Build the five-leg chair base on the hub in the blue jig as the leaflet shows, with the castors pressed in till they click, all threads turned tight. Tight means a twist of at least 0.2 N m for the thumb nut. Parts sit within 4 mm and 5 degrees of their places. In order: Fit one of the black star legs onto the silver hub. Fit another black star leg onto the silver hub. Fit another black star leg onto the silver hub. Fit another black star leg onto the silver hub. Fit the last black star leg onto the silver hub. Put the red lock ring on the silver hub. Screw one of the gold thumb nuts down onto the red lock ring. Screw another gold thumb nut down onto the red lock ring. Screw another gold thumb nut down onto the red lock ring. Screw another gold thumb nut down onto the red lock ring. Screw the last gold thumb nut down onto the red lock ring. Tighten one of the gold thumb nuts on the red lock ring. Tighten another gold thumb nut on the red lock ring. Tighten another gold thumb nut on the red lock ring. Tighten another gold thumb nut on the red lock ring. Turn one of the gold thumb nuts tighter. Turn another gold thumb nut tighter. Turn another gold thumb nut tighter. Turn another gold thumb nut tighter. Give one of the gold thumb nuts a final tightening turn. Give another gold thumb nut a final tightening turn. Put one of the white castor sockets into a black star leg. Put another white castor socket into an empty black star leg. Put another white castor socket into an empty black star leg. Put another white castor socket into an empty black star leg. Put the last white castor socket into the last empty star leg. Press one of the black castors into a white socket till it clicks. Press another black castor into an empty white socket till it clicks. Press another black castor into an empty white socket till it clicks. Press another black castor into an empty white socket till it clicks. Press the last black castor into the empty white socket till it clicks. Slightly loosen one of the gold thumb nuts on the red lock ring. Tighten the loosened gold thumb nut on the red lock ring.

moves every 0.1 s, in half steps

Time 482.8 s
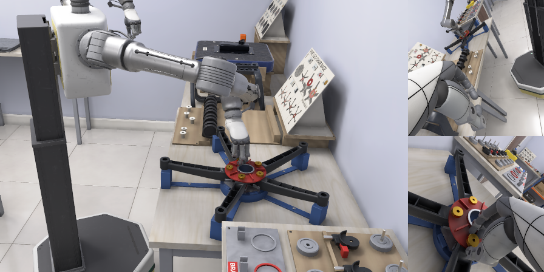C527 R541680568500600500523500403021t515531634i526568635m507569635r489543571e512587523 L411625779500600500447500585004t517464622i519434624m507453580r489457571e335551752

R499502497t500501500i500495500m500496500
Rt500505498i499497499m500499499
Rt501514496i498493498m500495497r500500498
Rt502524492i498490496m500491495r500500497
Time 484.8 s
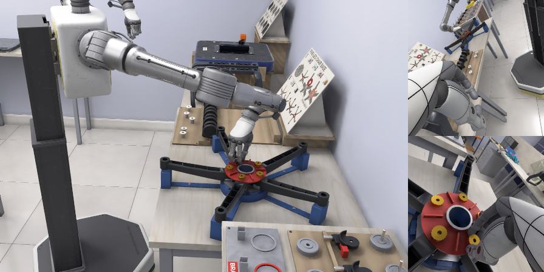C527 R541680568500600500437500423015t516534634i526564635m506566635r489547560e513597527 L411625779500600500447500585004t517464622i519434624m507453580r489457571e335551752

R497500496500538500500t501523492
R497500496500536500500t501523492
R497500496500534500500t501523492
R497500496500522500500t501524492
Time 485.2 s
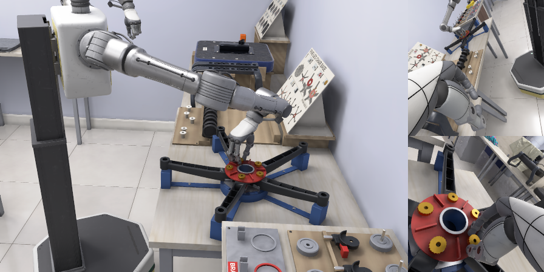C527 R541680568500600499417500444015t516533634i526564635m506566635r489547560e512599526 L411625779500600500447500585004t517464622i519434624m507453580r489457571e335551752

Rt501524492
Rt501524492
Rt501524491
R499500497500504500500t502528489i497488495m500487494
R499500497500514500500t503537483i497484493m500482491
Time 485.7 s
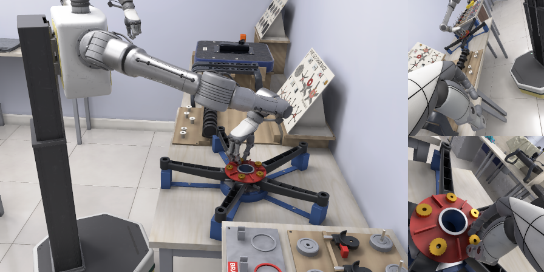C527 R541680568500600499416500446015t516533634i526563635m506567635r489547560e512599526 L411625779500600500447500585004t517464622i519434624m507453580r489457571e335551752

R497500496500524500500t503538483i496483493m499481491
R497500496500530500500t503538483i496483493
R497500496502530501500t503538482
R497500496503520499500t503538482
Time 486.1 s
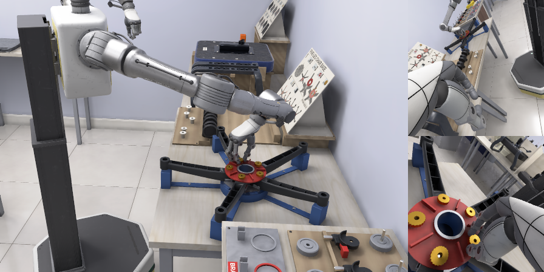C527 R541680568500600500407500464014t516534634i526563635m504565635r489547560e511601525 L411625779500600500447500585004t517464622i519434624m507453580r489457571e335551752

Rt503538482
Rt503538482
Rt503538482
R498500499500504500500t503538482
R498500499500514500500t503538482
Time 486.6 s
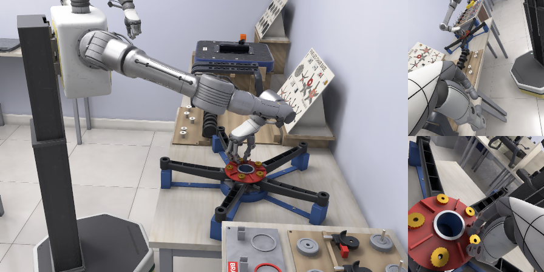C527 R541680568500600500406500465014t516534634i526563635m504565635r489547560e511601524 L411625779500600500447500585004t517464622i519434624m507453580r489457571e335551752

R496500498500526500500t502538483
R497500496500532500500t502538483
R497500496500530500500t502538482
R498500499500520500500t502538482m501481490
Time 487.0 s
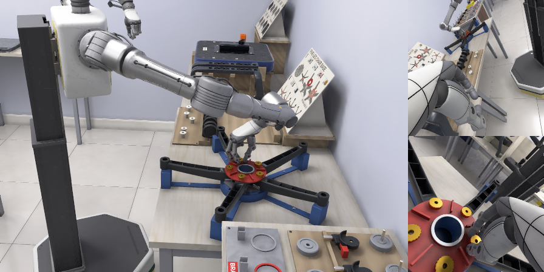C527 R541680567500600499402500482013t516535634i526561634m504567635r489547560e509602522 L411625779500600500447500585004t517464622i519434624m507453580r489457571e335551752

Rt502537483i497486494m502480490
Rt501536483m502479489
Rt501536483
R496500503501502498500t501536483m498479490
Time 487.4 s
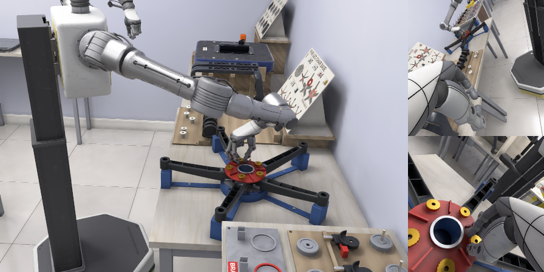C527 R541680567500600499401500488013t516535634i526561634m508568635r489547560e509602522 L411625779500600500447500585004t517464622i519434624m507453580r489457571e335551752

R496500503501512498500t501536483i497487494
R498498504502522501500t501536483
R497498505502528501500t501536483m501478489
R497498505501528498500t500535483
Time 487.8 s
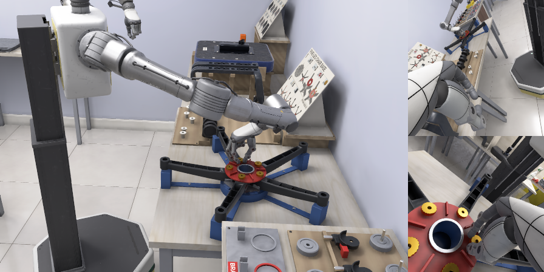C527 R541680567499600499400499502011t516536633i526559634m502567635r489547560e508603520 L411625779500600500447500585004t517464622i519434624m507453580r489457571e335551752

R497498505501518498500t500535483i497489495
Rt500535483m506477488
Rt499535483
R497498505t499534484i497487495m505478489
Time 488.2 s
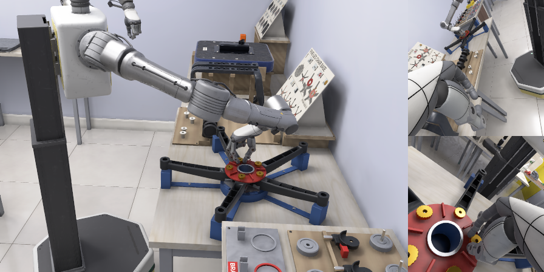C527 R541680567500600500400500509012t516536633i526560634m506568635r489547560e507603518 L411625779500600500447500585004t517464622i519434624m507453580r489457571e335551752

Rt498527489i497491496m499482491
Rt499510497i499498499m497492497
Rt500501500i500501500m496500500
Rt500500499i500502500m498500500
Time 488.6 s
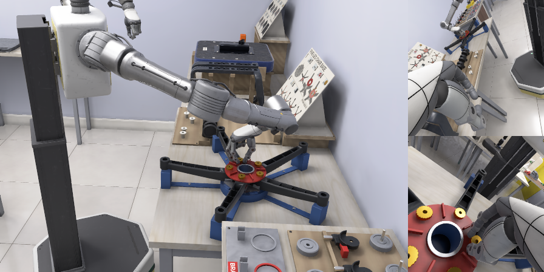C527 R541680567500600500400500510014t516535634i526560634m506569635r489547560e507603518 L411625779500600500447500585004t517464622i519434624m507453580r489457571e335551752

Rt500500499i500502500m498500500
Rt500500499m499500500
Rt500498500i500504500m499503500
Rt499496500i500508500m500506500r500499503
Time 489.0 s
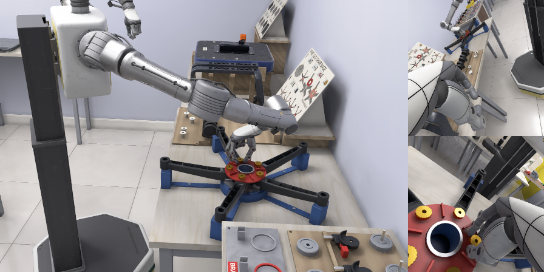C527 R541680567500600500400500510018t516533633i527564634m504570635r489547560e507603518 L411625779500600500447500585004t517464622i519434624m507453580r489457571e335551752

Rt499495501i500509501m501507501r500499506
Ri499509501m501506500r500499506
Rt500499501i499504501m502502500r500499506
Ri499500501m502498500r500498505
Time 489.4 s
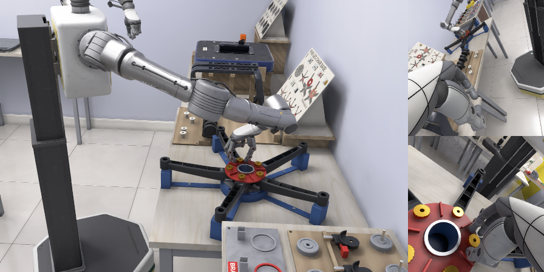C527 R541680568500600500400500510030t515529634i526574635m505577635r489545567e507603518 L411625779500600500447500585004t517464622i519434624m507453580r489457571e335551752

Ri500498500m501496500r500498504
Ri500499500m501500500
Rm500498500
Rm500498500
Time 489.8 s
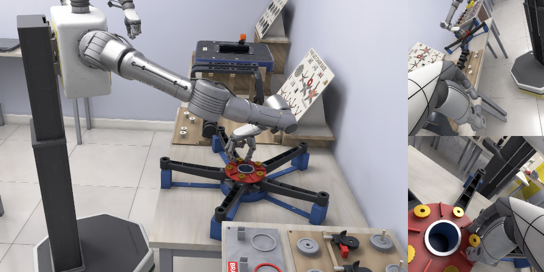C527 R541680568500600500400500510028t515529634i526572635m507575635r489543571e507603518 L411625779500600500447500585004t517464622i519434624m507453580r489457571e335551752

hold
Rt500503500i500496500m500498500
R498498499t501506500i500493500m500495500
R500498500t502509500i500490500m500492500
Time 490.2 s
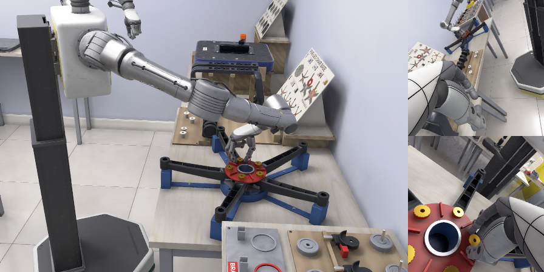C527 R541680568500600500400500510020t516532634i526568636m507570635r489543571e507603518 L411625779500600500447500585004t517464622i519434624m507453580r489457571e335551752

Rt501504500i500495500m500490500
Rt500506499i499496499m500497499
Rt502521492i497490496m499491495r500500498
Rt504536484i497483493m499484491r500500497
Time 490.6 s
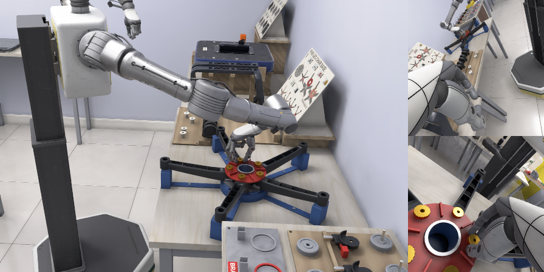C527 R541680568500600500400500510016t516535634i526566636m506569635r489543570e507603519 L411625779500600500447500585004t517464622i519434624m507453580r489457571e335551752

Rt505539481i497481491m499481490r500500497
R497498501500508500500t505538481i496479491m499480490r500500497
R497498501500520500500t504538482r500500497
R498496499500528500500t504538482i496480492r500500497
